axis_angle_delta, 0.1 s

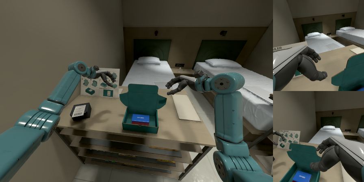R 570 -135 329, 14 70 -70, 99 -11 9, 47, tips 15 16 124, 21 78 126, 4 78 125. L 698 215 284, 8 -58 -81, -100 -1 -9, 47, tips 15 -16 124, 21 -77 125, 4 -78 125. Base. Head 4 34. Camera 153 7 590, 83 6 -56, 7 -100 0

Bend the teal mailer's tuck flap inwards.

right position: 4.2 -0.9 0.9; rotation: -0.70 0.03 -0.71 0.1; thumb: 0.0 -0.1 0.0; index: 0.0 0.0 0.0
left position: 0.0 0.0 0.0; thumb: -0.1 0.0 0.0; index: 0.0 0.0 0.0; middle: 0.1 0.0 0.0
base: 0.0 0.0 0.0
head: -0.1 0.0
